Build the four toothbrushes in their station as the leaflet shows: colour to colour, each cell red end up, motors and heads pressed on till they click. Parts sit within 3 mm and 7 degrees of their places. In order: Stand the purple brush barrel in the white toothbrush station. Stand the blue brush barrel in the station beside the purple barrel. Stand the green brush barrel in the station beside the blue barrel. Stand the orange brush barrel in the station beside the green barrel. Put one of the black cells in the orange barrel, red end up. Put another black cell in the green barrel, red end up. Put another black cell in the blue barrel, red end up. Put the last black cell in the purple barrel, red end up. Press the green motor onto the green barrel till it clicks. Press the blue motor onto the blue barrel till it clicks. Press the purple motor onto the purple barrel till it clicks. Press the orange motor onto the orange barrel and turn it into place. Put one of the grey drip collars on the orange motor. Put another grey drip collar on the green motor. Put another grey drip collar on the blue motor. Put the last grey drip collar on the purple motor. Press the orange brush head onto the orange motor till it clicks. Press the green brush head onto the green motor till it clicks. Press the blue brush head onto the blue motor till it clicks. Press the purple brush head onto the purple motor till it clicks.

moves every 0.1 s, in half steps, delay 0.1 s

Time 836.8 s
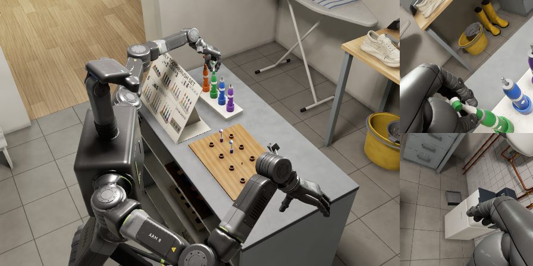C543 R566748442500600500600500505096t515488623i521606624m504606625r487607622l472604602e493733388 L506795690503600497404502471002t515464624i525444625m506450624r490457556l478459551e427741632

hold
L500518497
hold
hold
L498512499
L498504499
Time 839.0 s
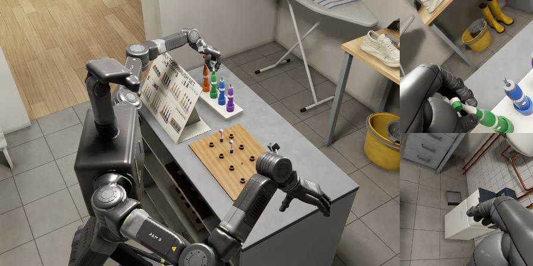C543 R566748442500600500600500505096t515488623i521606624m504606625r487607622l472604602e493733388 L506795690503600497407501463002t514464624i524443625m506449625r490457556l478459551e425739632

hold
L498502499
hold
hold
L500500497t503489496i498510496
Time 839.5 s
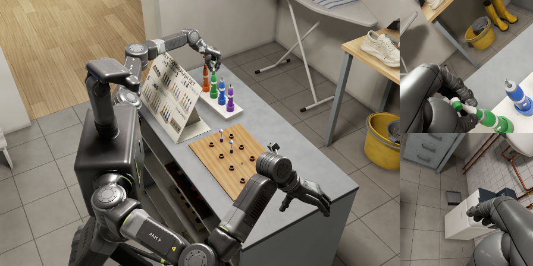C543 R566748442500600500600500505096t515488623i521606624m504606625r487607622l472604602e493733388 L506795690503600497407501462002t515463624i524443625m506449625r490457556l478459551e425739632

Lt501496499i499503499m500501500
Lt500501500i500499500m500499500
L500498497t500501500i500499500m500498500
L498494496t500502500i500498500m500497500
L497488497t500502500i500498500m500497500
L498472499t500506500i499495500m500492501r500501501l500501501
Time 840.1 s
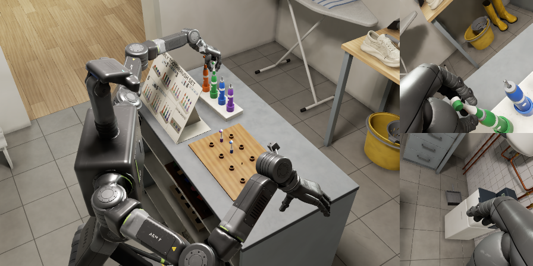C543 R566748443500600500600500505096t515488623i521606624m504606625r487607622l472604602e493733388 L506794690503600496407501463007t515466624i524440626m506447625r490457556l478459551e425739632

L500456497t500511500i500490499m500484500r500501502l501502503
L498436496t500515500i500485499m500481500r500502506l501502505
L499428489t500512500i500488500m500484500r500501504
L506456456502500501500r500503504
L514494419r500501505l500500502
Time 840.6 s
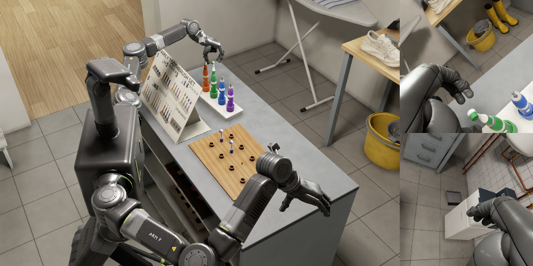C543 R566748442500600500600500505096t515488623i521606624m504606625r487607622l472604602e493733388 L507781687502600497407501462042t514482624i524424625m506425625r490459561l479461556e422737632

L515522400502502501500t501501500
L516530395500504500500l500500502
L517536396500504500500e476490498
L518536399500504500500m501500500r500500501l501500502e486498498
L517536396500506500500
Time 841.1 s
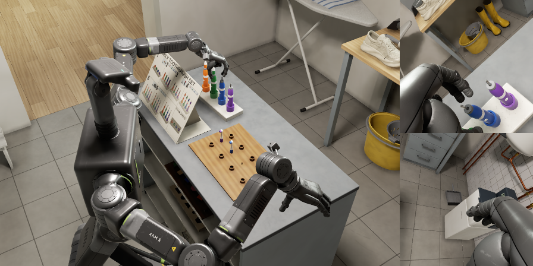C543 R566747442500600500600500505096t515488623i521606624m504606625r487607622l472604602e493733388 L511788663502600498407501465044t515483624i524424625m506424625r490460565l478461558e414732631

L516538398499506502500
L516534398500506500500
L516534398500506500500
L517536397500504500500
L518536399502504501500
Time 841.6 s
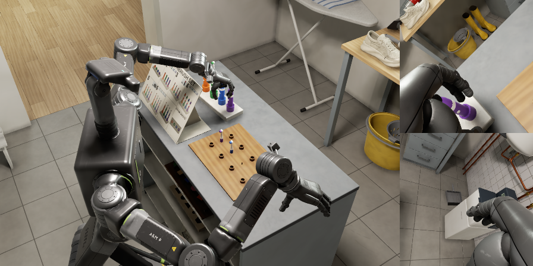C543 R566748442500600500600500505096t515488623i521606624m504606625r487607622l472604602e493733388 L515798636501600499405501469044t515483624i524424625m507424625r490460566l479461559e414733632

L518534399502506501500
L518536399
L518534399500504500500
L516534401500504500500
L514532410502504501500
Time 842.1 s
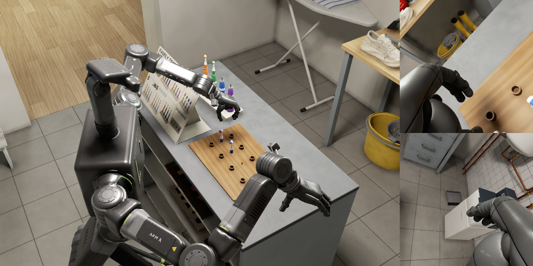C543 R566748442500600500600500505096t515488623i521606624m504606625r487607622l472604602e493733388 L520808610500600500404500473044t515483624i524424625m507424625r490460566l479461559e424740632

L512528421
L509524440500502500500
L505524457
L501524474
L500524484
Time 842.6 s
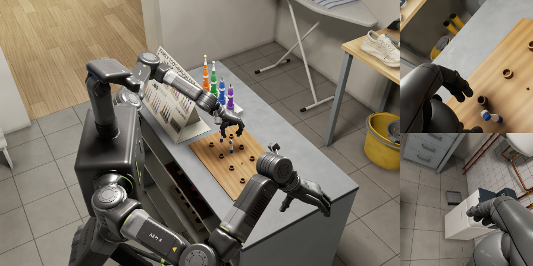C543 R566748442500600500600500505096t515488623i521606624m504606625r487607622l472604602e493733388 L523817593500600500403500475044t515483624i524424625m507424625r490460566l479461559e436750631

L498514493
hold
hold
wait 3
L500498500
L499498502
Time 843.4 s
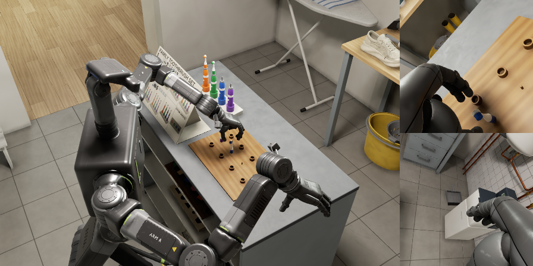C543 R566748442500600500600500505096t515488623i521606624m504606625r487607622l472604602e493733388 L523819592500600500403500475044t515483624i524424625m507424625r490460566l479461559e436751630

hold
hold
hold
L498512499t500495500i500505500m500505500
L498528499e510502498
L498540499i500505500e511508496
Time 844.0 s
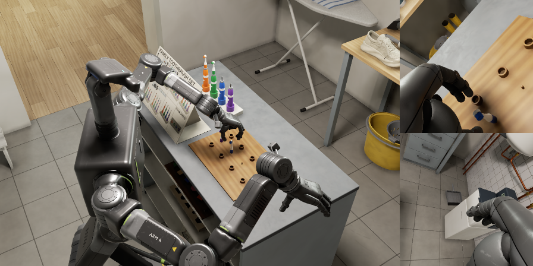C543 R566748442500600500600500505096t515488623i521606624m504606625r487607622l472604602e493733388 L523820593500600500403500475042t515482624i524425625m507425625r490460566l479461559e436751630

L500542500t500496500i500505500m500505500
L498542499i500505500
L497538497t500497500i500505500m500505500
L497528497t500497500i500505500m500505500
L497522497t500497500i500505500m500505500
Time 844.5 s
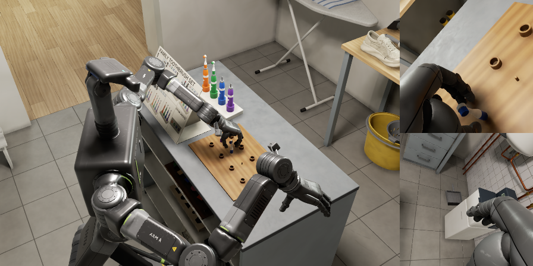C543 R566748442500600500600500505096t515488623i521606624m504606625r487607622l472604602e493733388 L524831593500600500403500475028t515476624i524433625m507432625r490460566l479461559e439755629

L497510500t500496500i500505500m500505500
Lt500496500i500505500m500505500
Lt499496500i500505500m500505500
Lt499496500i500505500m500505500
L498498499t500496500i500506500m500505500
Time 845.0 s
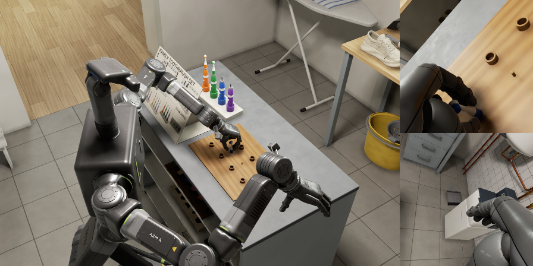C543 R566748442500600500600500505096t515488623i521606624m504606625r487607622l472604602e493733388 L523835593500600500403500475014t515470624i524442626m507441625r490460566l479461559e439756629

Lt500496500i500501500m500505500
Lt500496500m499500500
L497496497t500496500
L497484497t500495498i499506498m499504498r500500499
L497470500t501490497i498510497m500508497r500500497l500500498
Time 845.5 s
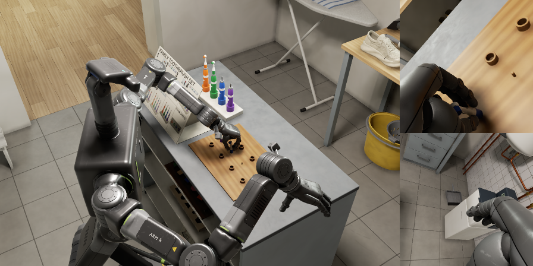C543 R566748442500600500600500505096t515488623i521606624m504606625r487607622l472604602e493733388 L523835593500600500403500475008t515466624i524443626m506443626r490460566l479461559e439756629

L499452504m500508497
L498438511t501490497r500500497l501500497
L494432534t502489497r500500497
L491432560500498500500i499506498m500505498r500500497l501499498
L491438582500496500500r500500497l500500498
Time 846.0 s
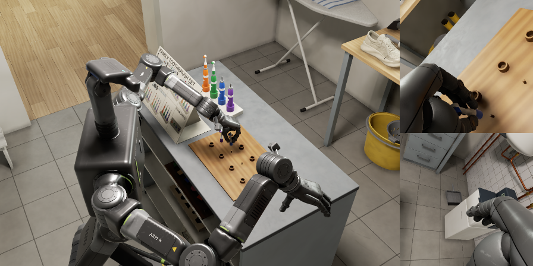C543 R566748442500600500600500505096t515488623i521606624m504606625r487607622l472604602e493733388 L523821598500600500403500475005t515466624i524446625m506446625r490460562l479461556e433747631

L490444592500496500500
L489448596500496500500t501489496r500499497l500500498
L489450596500496500500
L489452596500494500500
L489452596r500499498l500499498
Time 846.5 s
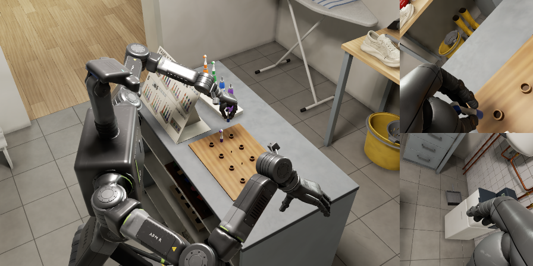C543 R566748442500600500600500505096t515488623i521606624m504606625r487607622l472604602e493733388 L521808620500600500404500472005t515465624i524446626m507446625r490460559l479460553e423739632

L489452596501496498500
L489452596501494498500
L489452596500494500500t502488496i498507497m499506497r500499499l500499499
L488452597502494501500t502487496i498508497
L489452596t502486496m499507497r499498499
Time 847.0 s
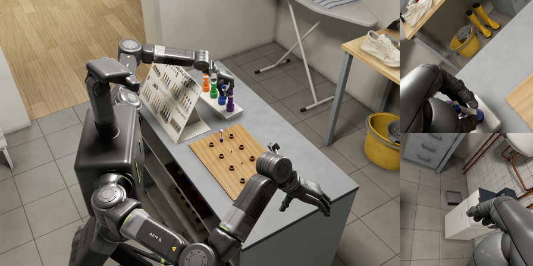C543 R566748442500600500600500505096t515488623i521606624m504606625r487607622l472604602e493733388 L518796646500600500406500467004t515465624i524446626m506446625r490459557l478459551e418734632

L490456589501496498500t502484495i497509497m500507496
L491460579
L491466569
L493478554502498501500m499508496
L494490537
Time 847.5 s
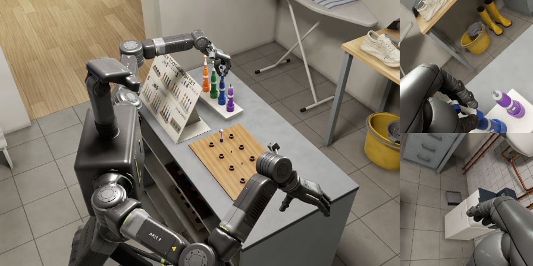C543 R566748442500600500600500505096t515488623i521606624m504606625r487607622l472604602e493733388 L516785671501600500407501464004t515465624i523446626m507445625r490457556l478458551e422737632

L497502521t501487496i499508497m499507497
L498510511t501490497i499507497m500505498
L497508503
hold
hold
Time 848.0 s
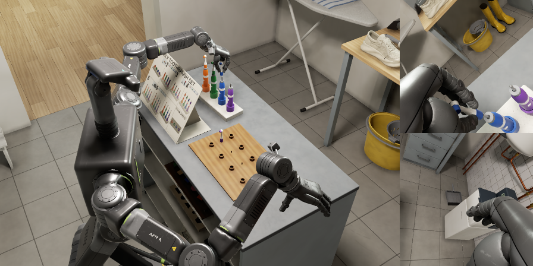C543 R566748442500600500600500505096t515488623i521606624m504606625r487607622l472604602e493733388 L515787676500600500407500464004t514465624i524446626m506445625r490457556l478458551e423738632

hold
hold
hold
L498498496
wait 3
L501500498500492500500
L504502498502484501500
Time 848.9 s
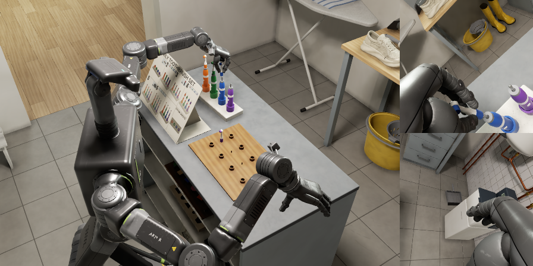C543 R566748442500600500600500505096t515488623i521606624m504606625r487607622l472604602e493733388 L515787676500600501407500463004t514465624i524446626m507445625r490457556l478458551e423738632

L503504497502488501500
L500502497
L497504497
L497508497
L498508499
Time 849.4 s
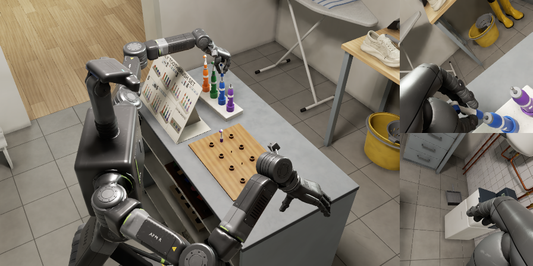C543 R566748442500600500600500505096t515488623i521606624m504606625r487607622l472604602e493733388 L516788676499600501410500457004t514465624i524446626m507445625r490457556l478458551e424738632

L498508499
hold
hold
Lt503489497m499506497
hold
